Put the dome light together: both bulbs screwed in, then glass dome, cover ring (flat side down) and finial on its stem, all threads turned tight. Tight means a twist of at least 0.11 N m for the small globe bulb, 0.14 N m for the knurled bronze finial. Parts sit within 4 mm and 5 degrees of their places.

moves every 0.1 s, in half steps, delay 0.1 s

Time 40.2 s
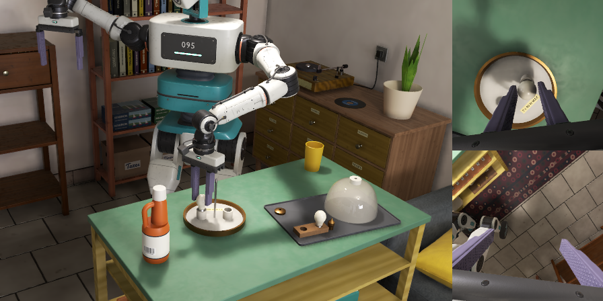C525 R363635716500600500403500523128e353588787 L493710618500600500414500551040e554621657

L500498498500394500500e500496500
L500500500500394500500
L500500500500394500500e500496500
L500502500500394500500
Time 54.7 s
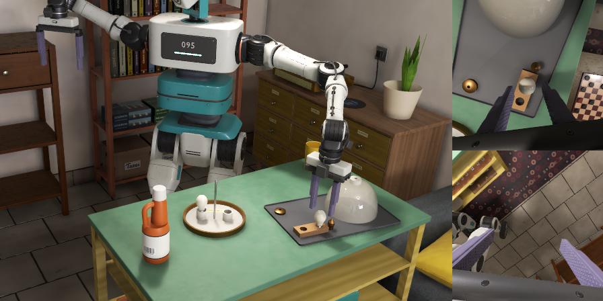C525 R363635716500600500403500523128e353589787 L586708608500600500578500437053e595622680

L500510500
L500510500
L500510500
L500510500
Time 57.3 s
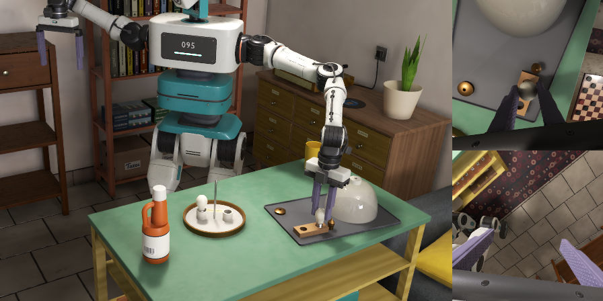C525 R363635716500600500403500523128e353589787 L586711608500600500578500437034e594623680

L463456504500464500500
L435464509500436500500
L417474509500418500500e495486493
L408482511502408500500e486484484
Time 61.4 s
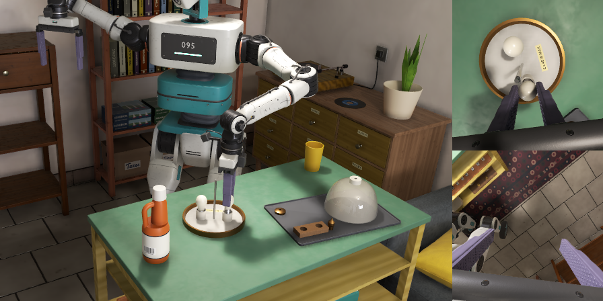C525 R363635716500600500403500523128e353589787 L514708616500600500533500594034e570622662

L500506500500608500500
L500506498498608500500e500500500
L500506498498610500500
L500506498500610500500e496496498
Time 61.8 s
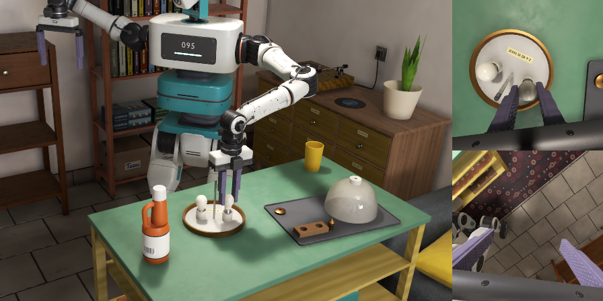C525 R363635716500600500403500523128e353589787 L514708616500600500592500539034e570622662

L498506498500610500500
L498506498498610500500
L498506498500608502500
L500506500500608500500e500500500
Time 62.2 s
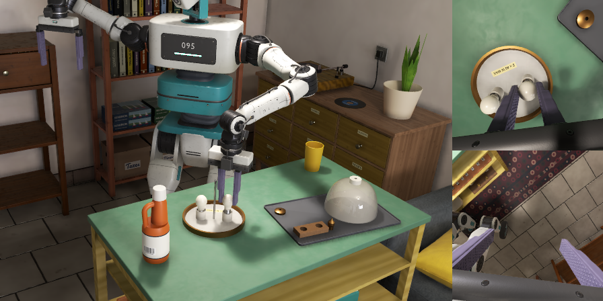C525 R363635716500600500403500523128e353589787 L514709616500600500590500457034e569622662

L498506500500610500500
L498506500500610502500e500500500
L498506500500610502500
L498506500500610500500
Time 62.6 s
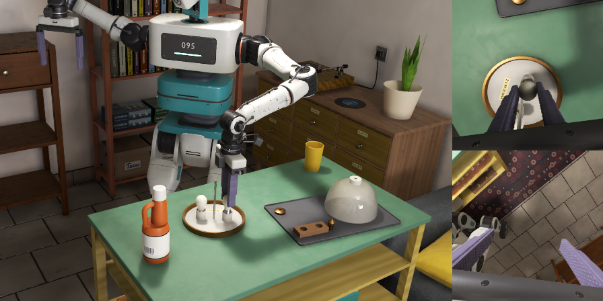C525 R363635716500600500403500523128e353589787 L514709616500600500529500404034e570622662

L498506500500610500500e500498500
L498506500500608502500
L498506500500608500500
L498506502500610500500e496500498
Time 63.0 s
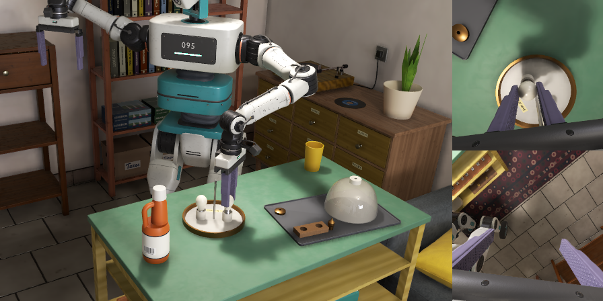C525 R363635716500600500403500523128e353589787 L514709616500600500448500414034e570621662

L498506502502610500500
L500506502502610500500
L500506502502610500500
L500506502502610500500e496498498
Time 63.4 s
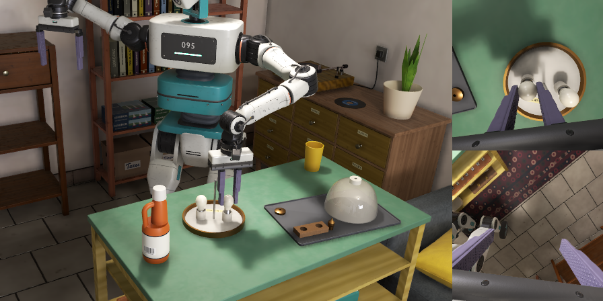C525 R363635716500600500403500523128e353589787 L514709616500600499402500481034e570622662

L500506502500604500500
L500506502500578500500
L500506502502548500500
L500506502500524500500
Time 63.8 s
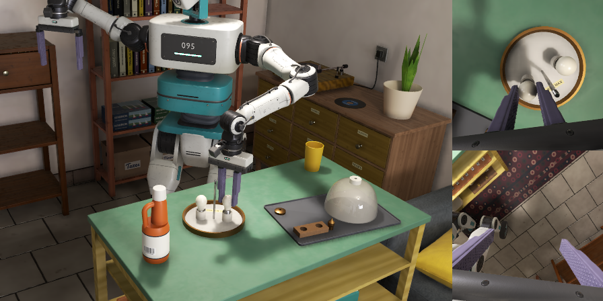C525 R363635716500600500403500523128e353589787 L514709616500600499415500552034e570622662

hold
hold
L500504502502498500510
L500502502502498500506
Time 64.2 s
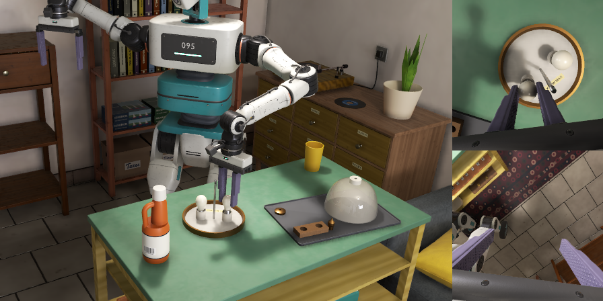C525 R363635716500600500403500523128e353589787 L514709616500600499421500561034e570622662

hold
L500500502500492500500
L500500500500454500500
L502500498500414500500e500498500
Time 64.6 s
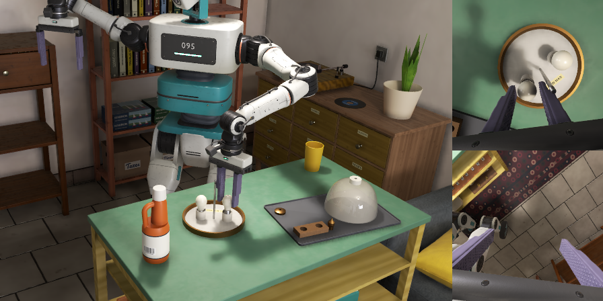C525 R363635716500600500403500523128e353589787 L513709616500600500419500559044e570622662

L502500500500398500500
L500500498500394500500e496496498
L500502500502394500500
L498500500500394500500
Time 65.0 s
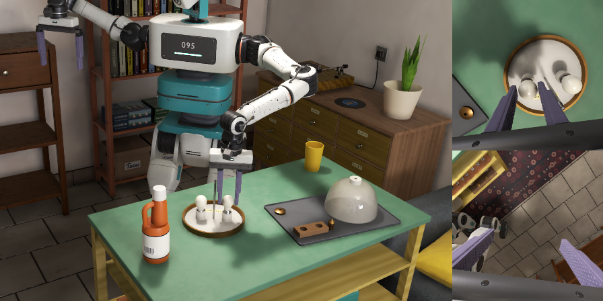C525 R363635716500600500403500523128e353589787 L514709616500600500400500491040e570621662

L500500500500394500500e500500500
L500500500500394500500
L500500500500394500500
L500500500500394500500e500500500
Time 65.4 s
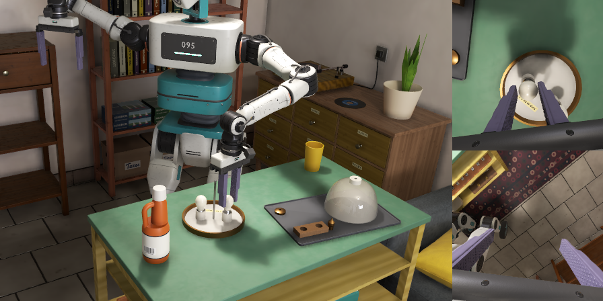C525 R363635716500600500403500523128e353589787 L514709616500600500438500422040e570622662

L500500500500394500500
L500500502500394500500e498496498
L500500502502394500500
L500498500500394500500
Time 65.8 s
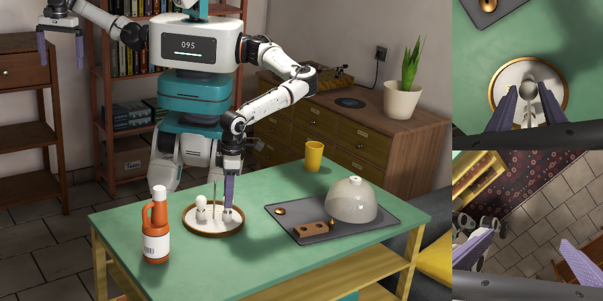C525 R363635716500600500403500523128e353589787 L514709616500600499515499401040e570622662

L500500500500394500500
L502502500500394500500e500498500
L500500498500394500500
L498500500500394500500
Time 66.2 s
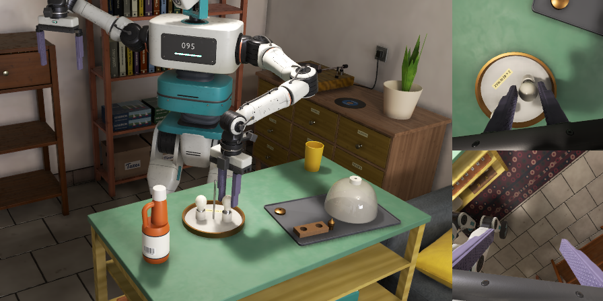C525 R363635716500600500403500523128e353589787 L514709616500600499582500443040e570622662

L500500502502394500500e496500498
L500500500502394500500
L500500498500394500500
L500500500500394500500e500500500
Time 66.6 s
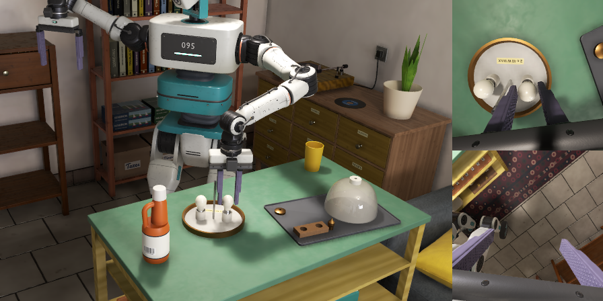C525 R363635716500600500403500523128e353589787 L514709616500600500598500520040e569622662

L500500500500394500500
L500500500500394500500
L500500500500394500500e504498502
L500500500500394500500
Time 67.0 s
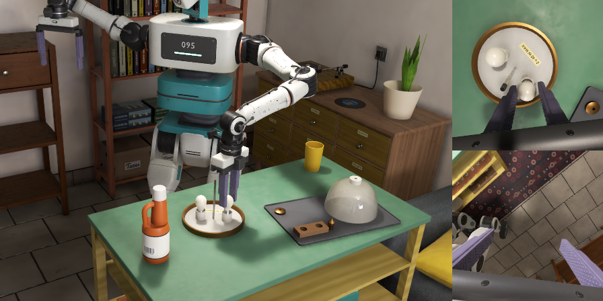C525 R363635716500600500403500523128e353589787 L514709616500600500553500585040e569623662

L500500500500394500500
L500502500500402500500e500500500
L500500500500440500500
L500498500500480500500
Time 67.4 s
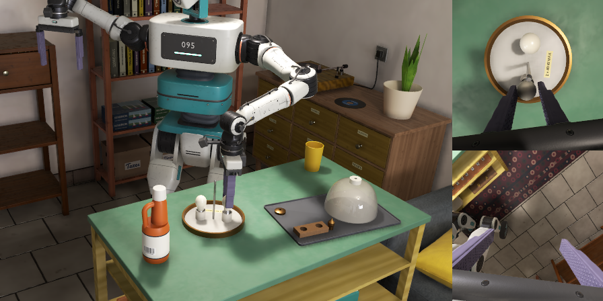C525 R363635716500600500403500523128e353589787 L514709616500600500477500597040e570622662

hold
hold
L500500500500500500489
hold
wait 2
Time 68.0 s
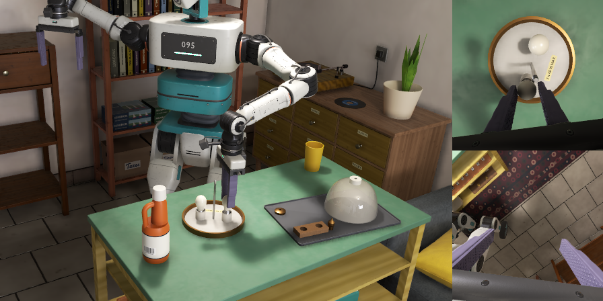C525 R363635716500600500403500523128e353589787 L514709616500600500468500595040e570622662

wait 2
L500502500500500500494
hold
L500502500500526500500
L500504500500570500500
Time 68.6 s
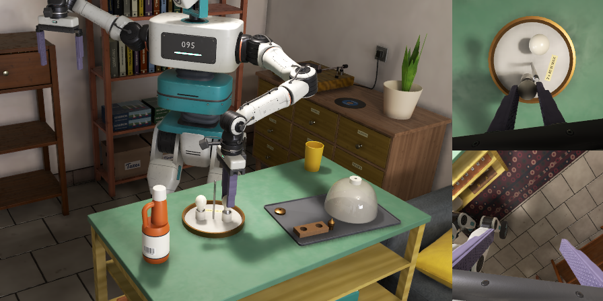C525 R363635716500600500403500523128e353589787 L514709616500600500470500596034e570622662

L500504502500598500500e500500500
L500506502500608500500
L500506502500610500500
L500506502500610500500e500498500
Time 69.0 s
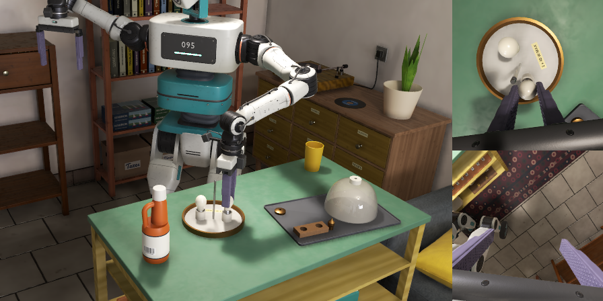C525 R363635716500600500403500523128e353589787 L514709616500600500542500591034e569622662

L500506502500610500500
L500506502500610500500
L500506504500610500500e504498502
L502506504500610500500
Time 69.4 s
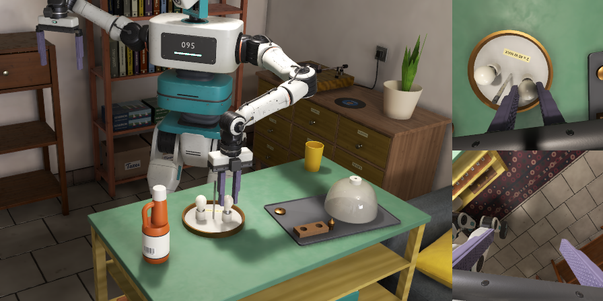C525 R363635716500600500403500523128e353589787 L514709616500600500596500529034e569622662

L502506504500610500500
L502506504502610500500e500502500
L502506504502610500500
L502506502500610500500
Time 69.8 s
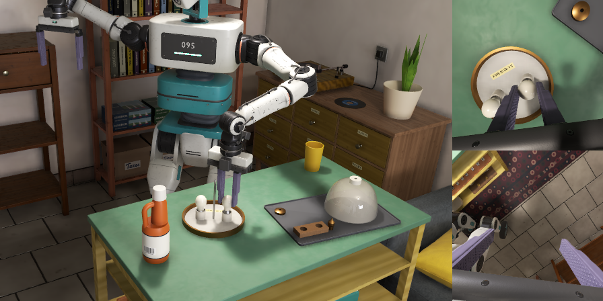C525 R363635716500600500403500523128e353589787 L513709616500600499586499449034e569622662

L504506502502610500500e500500500
L504506502502610500500
L504506502500610500500
L504506502500610500500e498498498
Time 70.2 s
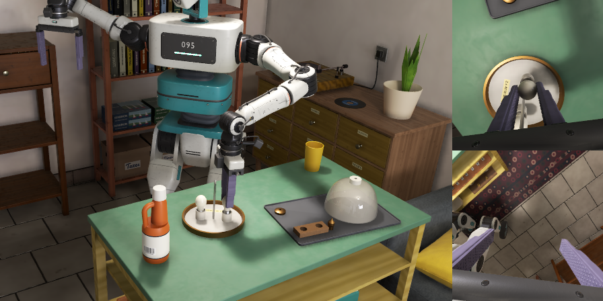C525 R363635716500600500403500523128e353589787 L513709616500600499519499402034e569622662

L504506500500610498500
L504506500500610498500
L504506500500610498500
L504506500500610500500e500500500
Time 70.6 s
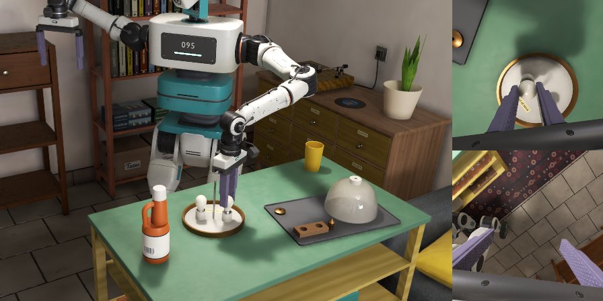C525 R363635716500600500403500523128e353589787 L513710616500600500439500420034e569622662

L504506498500610500500
L504506498500608498500
L502506498500608498500e498500500
L502506498500610500500
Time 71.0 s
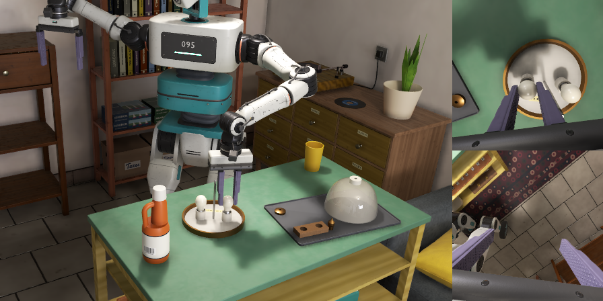C525 R363635716500600500403500523128e353589787 L513710616500600500400500491034e569622662

L502506498500600500500
L502506498498582500500e498496498
L500506498498554500500
L500506498500524500500
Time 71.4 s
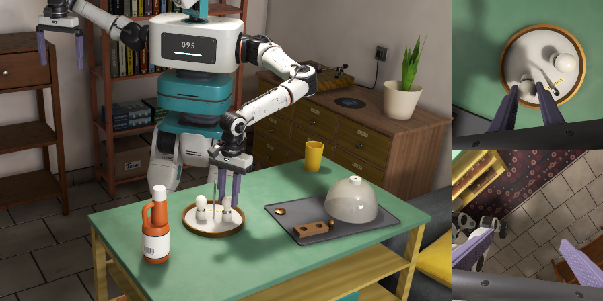C525 R363635716500600500403500523128e353589787 L514710616500600500417500556034e569622662

hold
hold
L500504498500500500510
L500502498500500500506
hold
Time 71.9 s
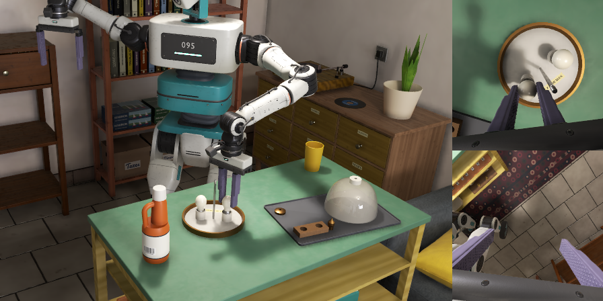C525 R363635716500600500403500523128e353589787 L514710616500600500421500561034e569621662

L500500500498492500500
L500498500498454500500
L500498498500414500500
L500500500500398500500
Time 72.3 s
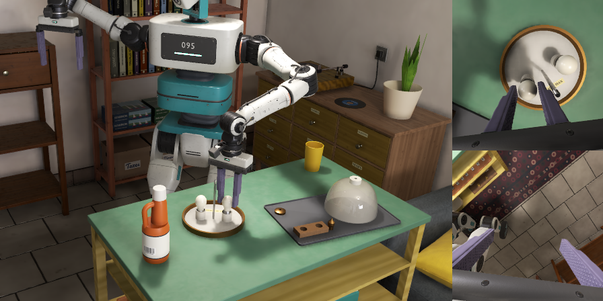C525 R363635716500600500403500523128e353589787 L514710616500600500408500540040e570621662

L500500500500394500500e500496500
L500500500500394500500
L500500500500394500500
L500502500500394500500e500500500
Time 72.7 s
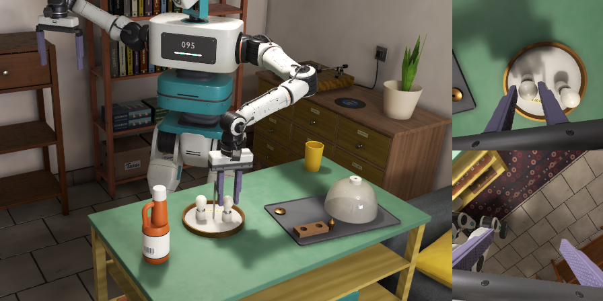C525 R363635716500600500403500523128e353589787 L514710616500600500408500462040e569622662

L500500500500394500500
L500500500500394500500
L500500500500394500500e500496500
L500500500500394500500
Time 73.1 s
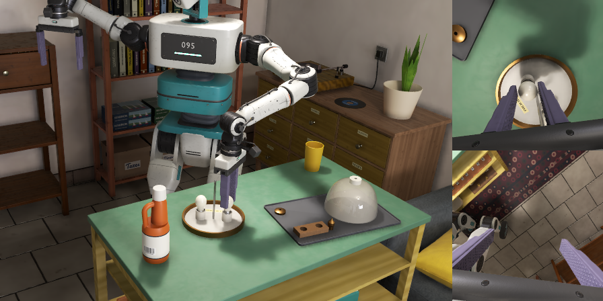C525 R363635716500600500403500523128e353589787 L514710616500600499465500406040e570622662

L500500500500394500500
L500500500500394500500
L500500500502394500500e498500500
L500500502502394500500
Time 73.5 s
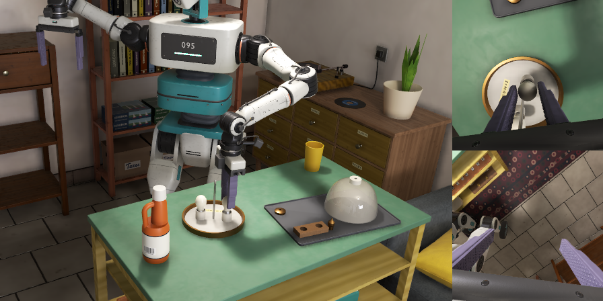C525 R363635716500600500403500523128e353589787 L514710616500600499544499410040e570622662

L500502502500394500500e498496498
L500502500500394500500
L500498498500394500500
L500498500500394500500
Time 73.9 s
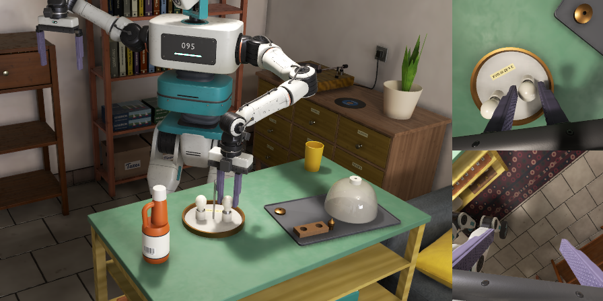C525 R363635716500600500403500523128e353589787 L514710616500600500595500470040e569622662

L500500500500394500500e500498500
L500500500500394500500
L500500500500394500500
L500502500500394500500e500502500
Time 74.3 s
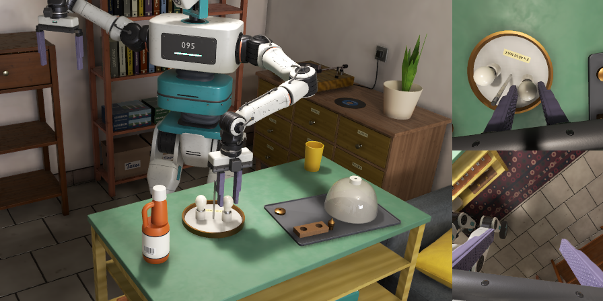C525 R363635716500600500403500523128e353589787 L514710616500600500587500549040e569622662

L500500500500394500500
L500500500500394500500e500496500
L500500500500394500500
L500500500500394500500
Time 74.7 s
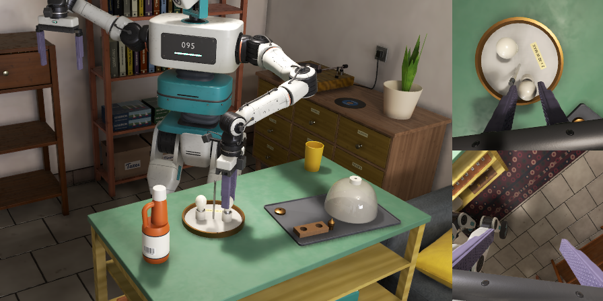C525 R363635716500600500403500523128e353589787 L514710616500600500525500597040e569622662

L500500500500402500500
L500500500500440500500
L500500500500480500500
hold
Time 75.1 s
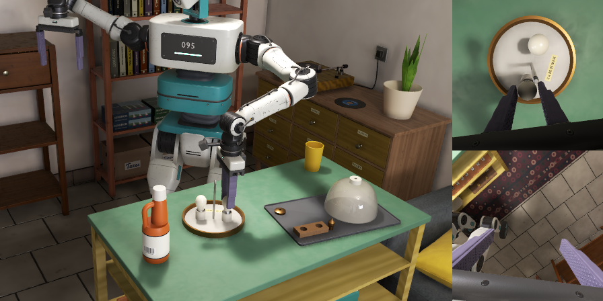C525 R363635716500600500403500523128e353589787 L514710616500600500468500595040e569623662

hold
L500500500500500500489
hold
hold
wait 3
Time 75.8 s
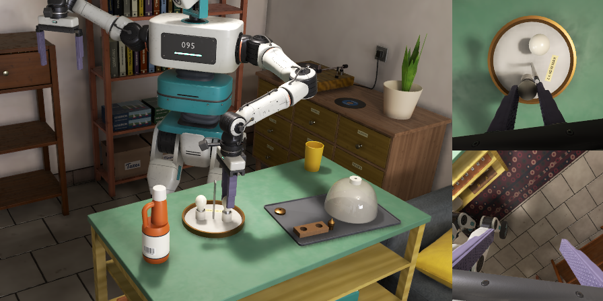C525 R363635716500600500403500523128e353589787 L514710616500600500468500595034e569623662

hold
L500500500500500500495
L500500500500526500500e500494500
L500502500500570500500
L500504500500598500500
L500504500500608500500e500498500
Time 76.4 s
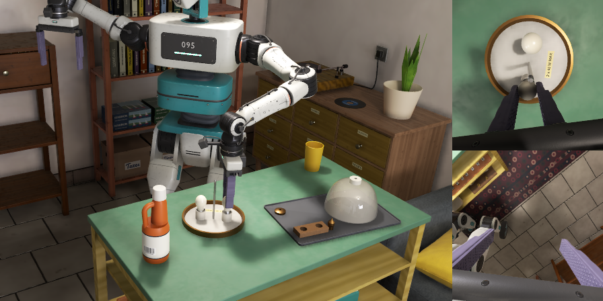C525 R363635716500600500403500523128e353589787 L514710616500600500492500600034e569623662

L500504500500610500500
L500504502500608500500
L500504502500608502500e502498500
L500504502500610500500
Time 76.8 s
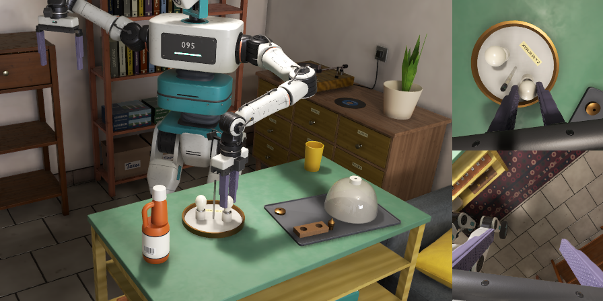C525 R363635716500600500403500523128e353589787 L514710616500600500568500573034e569623662

L500504502500610500500
L502504502500610502500e502502500
L502504502500610500500
L502504502500608500500
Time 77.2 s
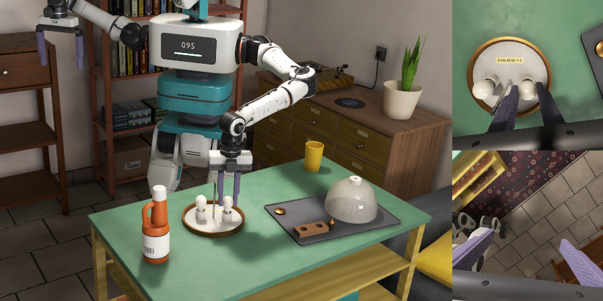C525 R363635716500600500403500523128e353589787 L513710616500600499600500498034e569622662

L502504502502608500500e500500500
L502504502502610500500
L502504502500610500500
L502504502500608500500e498498498
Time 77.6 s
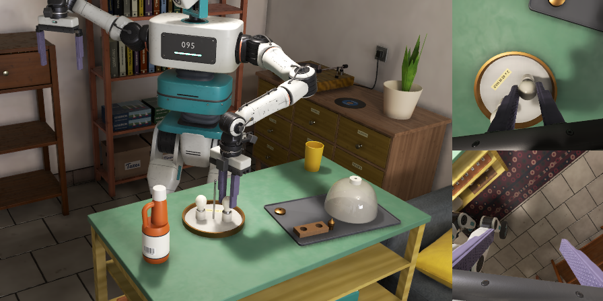C525 R363635716500600500403500523128e353589787 L513710616500600499565499424034e569622662

L502504500502608500500
L502504500500610500500
L504504500500610500500e500502500
L504504500500610498500
